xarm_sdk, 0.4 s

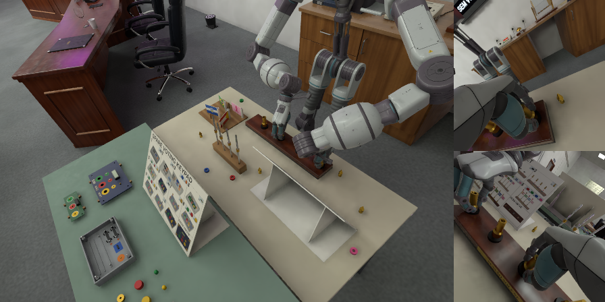R 480 112 59, 6 1 -100, 94 33 6, 16, tips 20 39 152, 34 77 154, 9 75 152. L 478 362 59, -5 -2 -100, 97 25 -5, 16, tips 26 -38 153, 35 -75 155, 8 -72 153. Base. Camera 1160 815 1017, -31 -61 -73, -80 58 -14
right.set_servo_cartesian([480.5, 111.5, 59.3, 176.7, 0.6, 109.1])
right.set_gripper_position(117)
right.move_thumb(19.5, 39.0, 152.3)
right.move_index(33.9, 76.9, 153.5)
right.move_middle(8.6, 74.6, 152.3)
left.set_servo_cartesian([478.3, 362.3, 58.7, -177.0, 0.2, 104.4])
left.set_gripper_position(112)
left.move_thumb(25.5, -37.6, 152.7)
left.move_index(34.7, -75.4, 155.0)
left.move_middle(7.7, -71.9, 153.3)
base.move(0.0, 0.0, 0.0)

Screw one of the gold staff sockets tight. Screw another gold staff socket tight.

right.set_servo_cartesian([481.1, 114.5, 60.2, 176.6, 0.7, 103.0])
right.set_gripper_position(6)
right.move_thumb(31.3, 67.9, 141.3)
right.move_index(31.3, 64.4, 149.3)
right.move_middle(8.5, 66.9, 149.0)
left.set_servo_cartesian([477.1, 363.2, 58.7, -176.9, 0.0, 103.9])
left.set_gripper_position(3)
left.move_thumb(15.6, -66.6, 141.7)
left.move_index(30.5, -58.1, 148.8)
left.move_middle(8.1, -62.0, 148.4)
